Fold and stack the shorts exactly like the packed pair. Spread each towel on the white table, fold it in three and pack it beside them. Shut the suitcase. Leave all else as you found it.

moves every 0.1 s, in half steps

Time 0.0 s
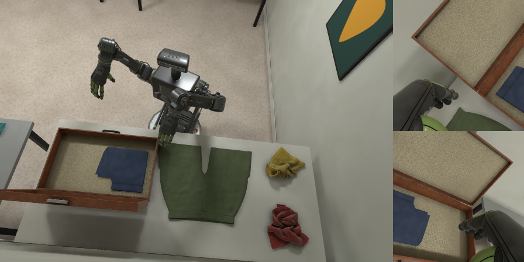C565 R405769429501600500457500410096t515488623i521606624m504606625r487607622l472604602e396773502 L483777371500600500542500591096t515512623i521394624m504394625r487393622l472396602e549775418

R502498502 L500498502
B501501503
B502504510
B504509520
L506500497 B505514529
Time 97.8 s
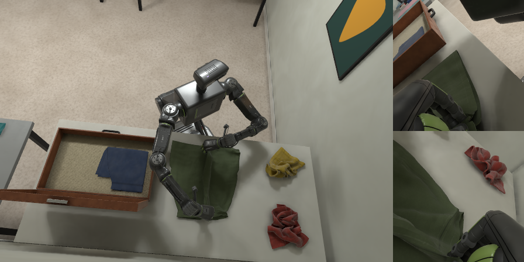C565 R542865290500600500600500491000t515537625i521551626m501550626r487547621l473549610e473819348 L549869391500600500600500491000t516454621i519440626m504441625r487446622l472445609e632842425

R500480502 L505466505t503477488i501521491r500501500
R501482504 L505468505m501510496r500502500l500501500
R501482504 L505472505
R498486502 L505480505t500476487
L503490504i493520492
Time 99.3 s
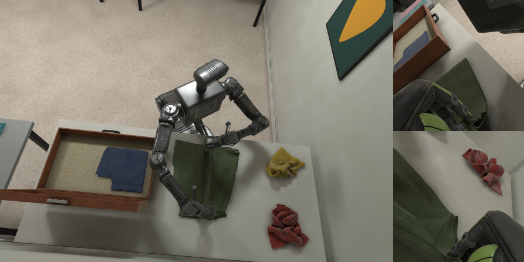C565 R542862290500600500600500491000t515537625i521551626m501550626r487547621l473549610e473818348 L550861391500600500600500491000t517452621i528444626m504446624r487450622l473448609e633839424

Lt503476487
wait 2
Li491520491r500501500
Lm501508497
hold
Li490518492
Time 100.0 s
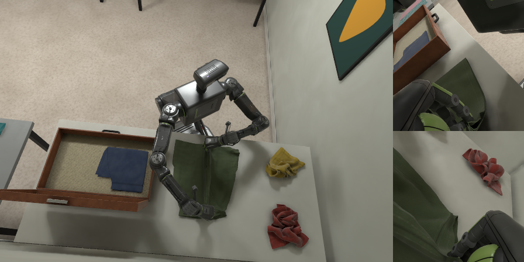C565 R542862290500600500600500491000t515537625i521551626m501550626r487547621l473549610e473818348 L550861391500600500600500491000t515451621i529446625m504446624r487450622l473448609e633839424

hold
Li492519492
Li495522490
Ll500501500
hold
Lt505477487
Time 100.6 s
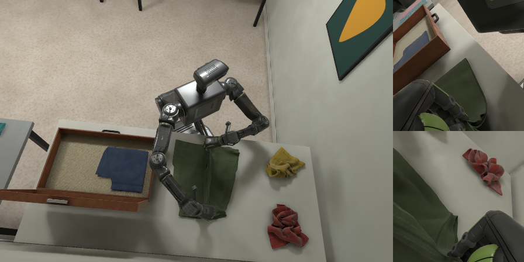C565 R542862290500600500600500491000t515537625i521551626m501550626r487547621l473549610e473818348 L550861391500600500600500491000t514451621i522441627m504445625r487451622l473449609e633838424

hold
hold
R501484504 L501486504
R501468506 L501468506
R499454508 L499454508
R497448508e499472504 L497450508
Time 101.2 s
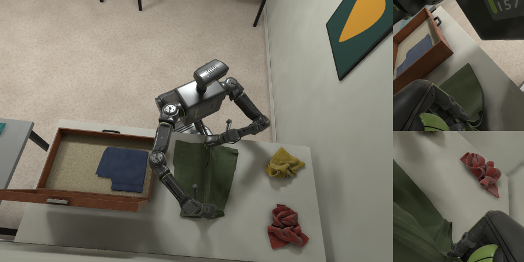C565 R542855291500600500600500491000t515537625i521551626m501550626r487547621l473549610e472816348 L550855392500600500600500491000t514451621i522441627m504445625r487451622l473449609e632835423

R495444509 L495448509
R493442509 L493446511
R489444510 L491444511
R487442508 L489444510
R485442508 L487444510e490456489
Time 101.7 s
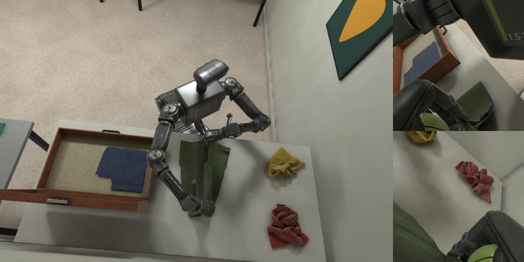C565 R539840292501600500600499491000t515537625i521551626m501550626r487547621l473549610e471809349 L548840394500600500600500491000t514451621i522441627m504445625r487451622l473449609e630827420

R485442510 L485444512e488458487
R483444512 L483446512e480462487
R479448511 L481448511
R475450509 L477452511
R471450510 L471452512
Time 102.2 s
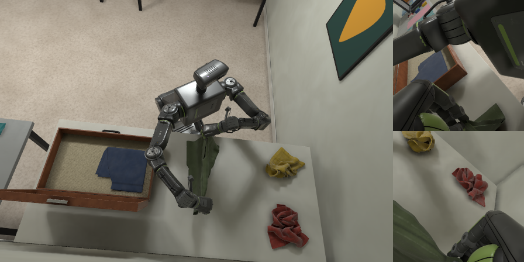C565 R533826295501600500600499491000t515537625i521551626m501550626r487547621l473549610e469803351 L542826396500600500600500491000t514451621i522441627m504445625r487451622l473449609e626816417

R465454513 L465454513
R459454514 L459456514
R455456514e479478511 L455458514500500500500
R453460512 L453460514e466458490
R453464512 L453464514e470440500
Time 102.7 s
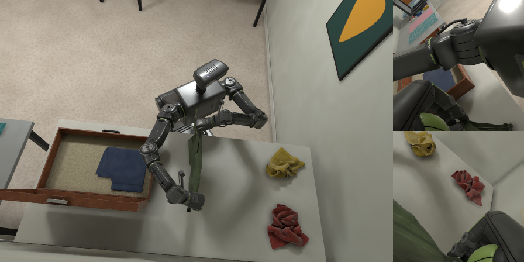C565 R521816297501600500600499491000t515537625i521551626m501550626r487547621l473549610e464799354 L530815399501600500600499491000t514451621i522441627m504445625r487451622l473449609e616805413

R451466513 L453468512e473432508
R453468512 L451472513e471434510
R453472510 L453474512e467442508
R455476510500500502500 L455478512e467448508
R457478510 L457480512e467454510
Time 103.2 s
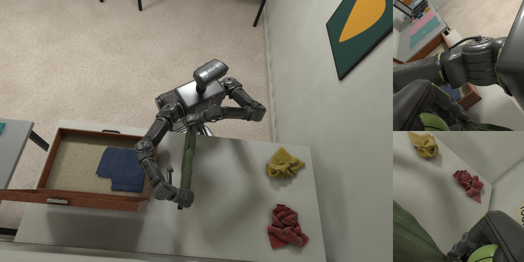C565 R508809300500600500600500491000t515537625i521551626m501550626r487547621l473549610e458796357 L517809401501600500600499491000t514451621i522441627m504445625r487451622l473449609e608788415

R471484508 L471486508e475468507
L489492506
R500496502
hold
hold
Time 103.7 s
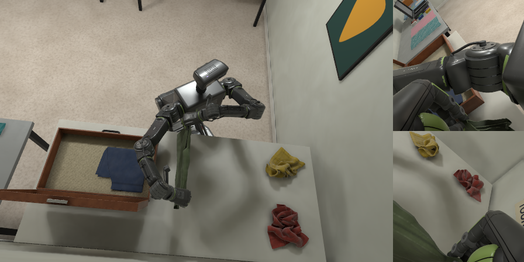C565 R505808300500600500600500491000t515537625i521551626m501550626r487547621l473549610e457796358 L514808401500600500600500491000t514451621i522441627m504445625r487451622l473449609e606784417

hold
hold
hold
hold
hold
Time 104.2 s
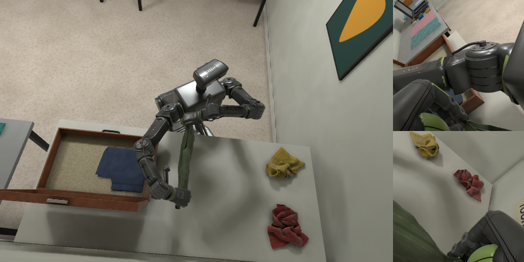C565 R505808300500600500600500491000t515537625i521551626m501550626r487547621l473549610e456796358 L514808401500600500600500491000t514451621i522441627m504445625r487451622l473449609e606784417

L501498504
hold
hold
hold
hold
